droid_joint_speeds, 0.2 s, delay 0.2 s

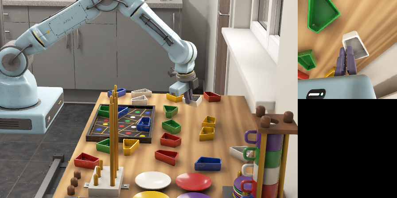R joints -4 51 -8 81 12 48 10, 698 29 74, 16 17 -97, 63 74 24, 3. Torso joints 513. Base. Camera 633 -1724 678, -5 94 -33, 100 5 1

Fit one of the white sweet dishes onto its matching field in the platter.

[-0.03, -0.42, -0.06, 0.95, -0.04, -0.44, -0.10, 1.00, 0.000, 0.000, 0.000, 0.00]
